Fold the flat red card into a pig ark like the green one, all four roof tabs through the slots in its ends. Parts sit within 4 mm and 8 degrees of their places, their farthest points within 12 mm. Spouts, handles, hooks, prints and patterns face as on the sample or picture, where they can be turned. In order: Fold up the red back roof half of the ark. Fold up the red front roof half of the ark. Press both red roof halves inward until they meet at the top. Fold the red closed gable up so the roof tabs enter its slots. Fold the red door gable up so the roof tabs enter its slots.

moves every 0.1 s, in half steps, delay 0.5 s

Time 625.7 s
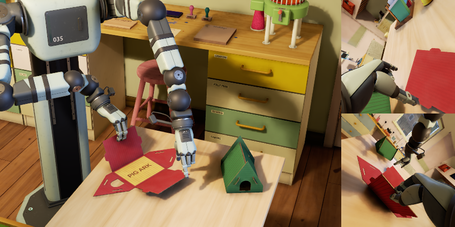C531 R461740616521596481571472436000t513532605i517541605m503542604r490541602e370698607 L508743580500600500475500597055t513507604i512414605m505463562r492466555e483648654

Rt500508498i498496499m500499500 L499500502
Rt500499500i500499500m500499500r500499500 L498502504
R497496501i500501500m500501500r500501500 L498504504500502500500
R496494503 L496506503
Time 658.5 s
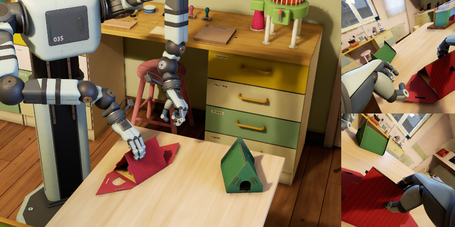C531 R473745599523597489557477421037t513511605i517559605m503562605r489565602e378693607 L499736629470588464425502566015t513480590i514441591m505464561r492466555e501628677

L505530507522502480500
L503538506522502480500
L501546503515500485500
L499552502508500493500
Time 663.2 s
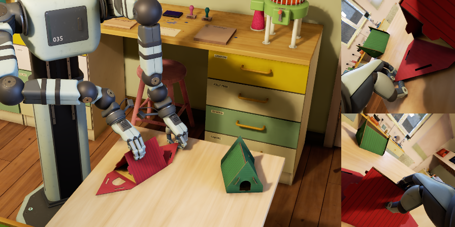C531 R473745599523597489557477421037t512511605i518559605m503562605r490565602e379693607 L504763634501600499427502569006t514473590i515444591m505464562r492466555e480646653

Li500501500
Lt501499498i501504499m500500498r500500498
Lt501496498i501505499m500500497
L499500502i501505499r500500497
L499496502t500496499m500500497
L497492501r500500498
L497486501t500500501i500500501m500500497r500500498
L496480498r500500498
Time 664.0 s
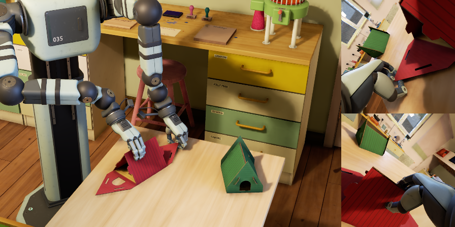C531 R473745599523597489557477421037t512511605i518559605m503562605r490565602e379693607 L504763634501600499427501569004t515472589i515446590m505464561r492466554e480647653

L496476498497500501500t500500501m500499498r500499498
L495472497495500504500t500499500i500501500
L493468496490498511500
L492464494484498514500t500498500m500500501
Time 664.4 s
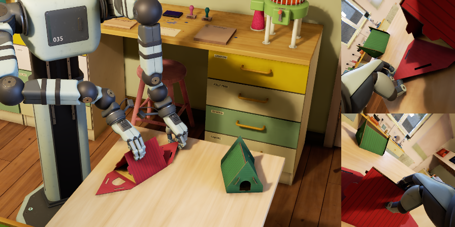C531 R473745599523597489557477421037t512511605i518559605m503562605r490565602e379693607 L504762634501600499427501569000t515468588i516450590m506464558r492466552e480646653

L490462493480500517500t500497499i500502499
Rt501509499i499496499r499499500 L488462489481500519500t501496498i500503498m500500501
L485464485481500519500t501495498i500504498m500500499r500499499
L482466483479500518500t500498499i500502500
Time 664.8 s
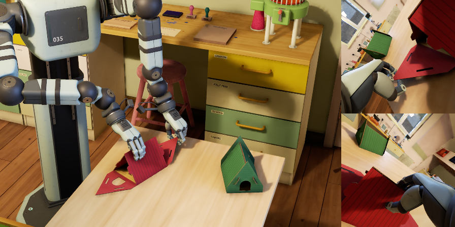C531 R473745599523597489557477421037t512511604i518559605m503562605r490565602e379693607 L503757633499600497427501569000t515469590i516450591m505463555r492465550e480641654

L482470483479500518500i500500501m500500499
L480472483482500517500m500500501
L478474482482500517500i500501500r500501501
L475478478481500519500m500500502
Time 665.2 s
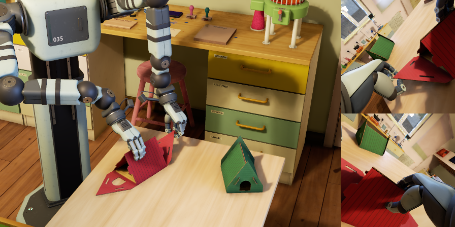C531 R473745599523597489557477421037t512511604i517559605m503562605r489565602e379693607 L500749631486598483427501568000t515467589i515451590m506463555r492465549e486634660

L476484476481500519500
L477488479483500516500
L486492488488500510500t500499500i500501499
Lt501498500i501502499m500500499r500499499
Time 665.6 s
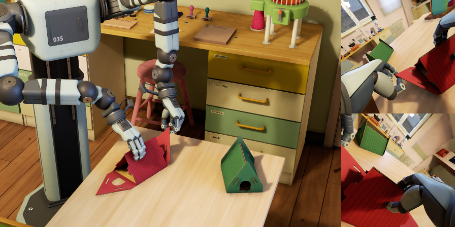C531 R473745599523597489557477421037t512511604i517559605m503562605r489565602e379693607 L496742626474592470427502568000t514466589i516452591m506463554r492464549e493631666

L497498501t501497500i501503499m500500498
Lt501497499m500500498r500499498
R497498501 Lt500496499i500504499m500500498
Lt499501502i499500502m500501508r500502507
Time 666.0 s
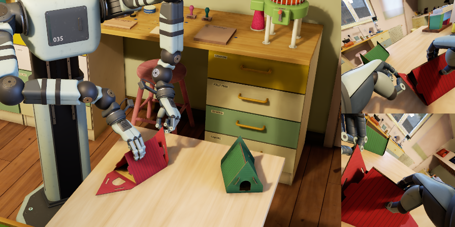C531 R473745599523597489557477421037t512511604i517559605m503562605r489565602e379693607 L491739621463583459427501568000t514465589i516453591m506463556r492465550e498633670

L497498501t500499502i500503501
L497496501t500501501i500500501
L497496501501500498500t501497498i501503498m500499502r500500501
Lt500497498m500500498r500500498
Li501504498
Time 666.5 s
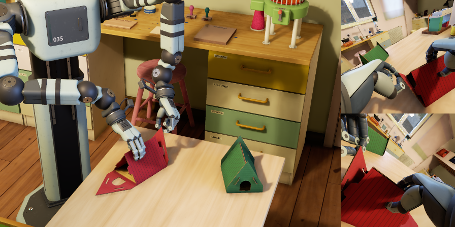C531 R473745599523597489557477421037t512511604i517559605m503562605r489565602e379693607 L491739621462582458427501568000t515464589i516454591m506463554r492464548e499634670

Lt500498499i500503499m500500497r500500498
Lr500499498
Lm500500498
L498496499499500502500
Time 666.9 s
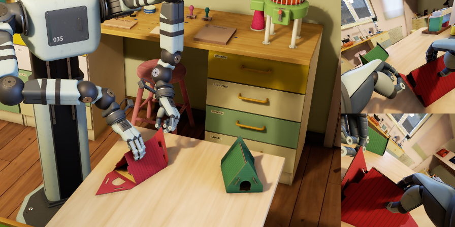C531 R473745599523597489557477421037t512511604i517559605m503562605r489565602e378693607 L491738621463583458427501568000t515464590i516455592m506463562r492466555e499634670

L496494495495498504500
L495494493493498505500
L495496493494500503500r500500499
L492500494495500504500
L488502493494500506500
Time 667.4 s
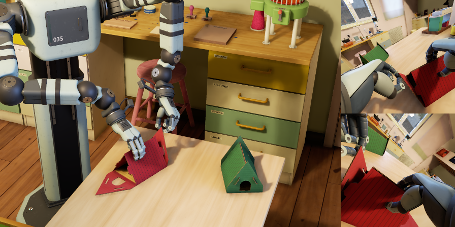C531 R473744599523597489557477421037t512511604i517559605m503562605r489565602e378693607 L491738621463583458427501568000t514464590i516455592m506463558r492465552e499634670

R497498501 L497498501500500500500i501502499
hold
Lt501498499
Li500502499
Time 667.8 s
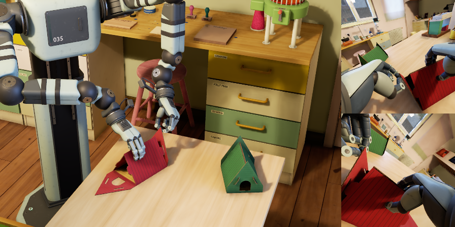C531 R473744599523597489557477421037t512511604i517559605m503562605r489565602e378693607 L491737619460580454426502567000t514464590i516455592m506464558r492465551e500635671

Rt500508500r501498500
hold
hold
L506500510505502496500t500500499i500500499r500500501
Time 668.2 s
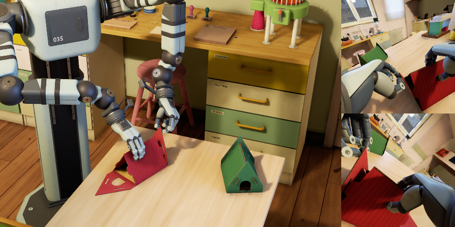C531 R473744599523597489557477421037t512511604i517559605m503562605r489565602e378693607 L490738619460579454426501567000t514464590i516455592m506464558r492465551e501635671

L517502518514504487500t500506500i499495500m500500502r500501503
L522506523519502481500t500511500i499491500m500500504r500501504
L520510522519500481500t500511501i499491500m500500504r500501504
L519514524519500481500
L520516522518500483500
L518518521518500483500t500501500
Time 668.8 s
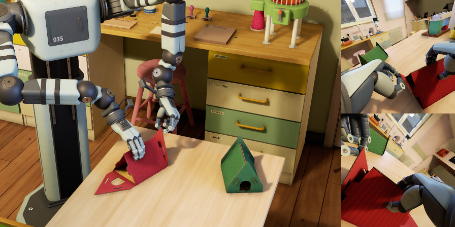C531 R473744599523597489557477421036t512511605i517559605m503562605r489564602e378693607 L492738620461581457427501568000t514465590i516454591m506464558r492465551e500635671

L517522520518500483500
L513524518518500483500
L512526515518500483500
L509528514518500483500
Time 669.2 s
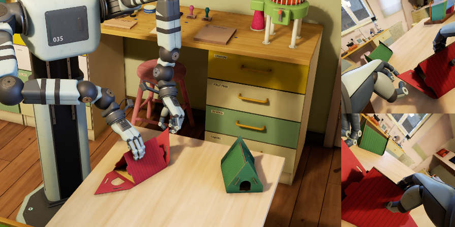C531 R473744599523597489557477421036t512511605i517559605m503562605r489564602e378693607 L497741625473591469427502568008t514476591i515445591m506464562r492467555e495630668

L509530514518500483500
L505522507514500487500
L501508503
hold
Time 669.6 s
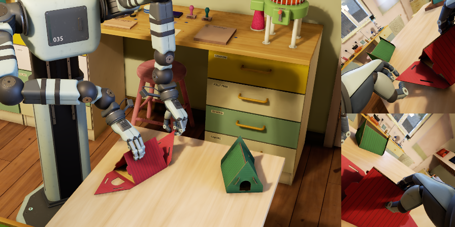C531 R473744599523597489557477421036t512511605i517559605m503562605r489564602e378693607 L501746629485597482427502568009t514476590i515445591m506464562r492467556e489631663

hold
L508498511t500501500i500499500
L515496519t499505500i499496500
L519488524t499508501i499492500
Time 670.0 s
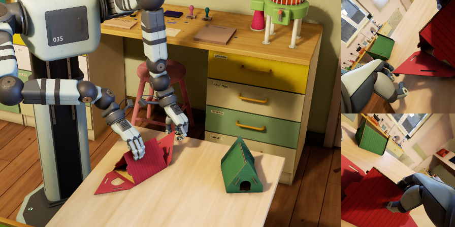C531 R473744599523597489557477421036t512511605i517559605m503562605r489564602e378693607 L503752631495600493427502569009t514476590i515445591m506464562r492467556e482636657

L519476524t499510501i499490500
L513454518t498509501i499489500
L504438509t499510502i499491503
L499440502
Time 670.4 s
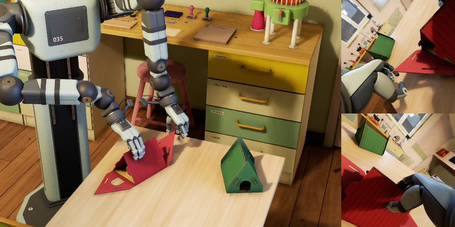C531 R473744599523597489557477421036t512511605i517559605m503562605r489564602e378693607 L504752633496600493427502569010t514477590i515444591m506464562r492467556e483636657

L499454502
L499474502i500499500
hold
hold
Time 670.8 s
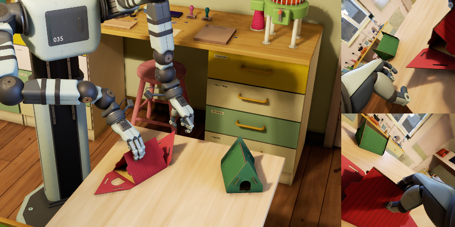C531 R473744599523597489557477421036t512511605i517559605m503562605r489564602e378693607 L508745637496600492427502569027t513488592i513432592m506464562r492467556e486631662

hold
Rt500497500i500500501m500499500r500500501
Rt499495500i500501500m500501500r500501500 L497498501
Rt499494500i500499500m500499500r500500499
